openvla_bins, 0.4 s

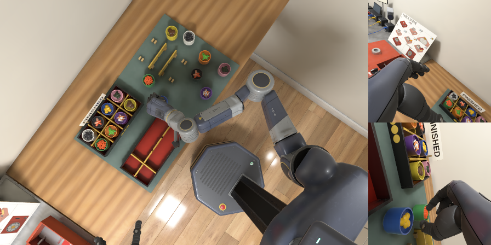R -109 -94 969, -4 -58 81, -99 -11 -13, 10, tips 15 29 124, 15 65 125, 6 43 74, -10 40 66, -22 39 59. L -176 299 632, -29 -72 63, 92 -39 -1, 96, tips 15 12 123, 21 -106 124, 4 -106 125, -13 -107 122, -28 -104 102. Camera 1060, 1 -5 -100

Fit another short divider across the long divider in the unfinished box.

136 65 132 123 133 184 28 128 128 128 128 128 128 128 128 128 128 128 128 128 128 128 128 128 128 128 128 128 255 128 128 128 128 128 128 128 128 128 128 128 128 128 128 128
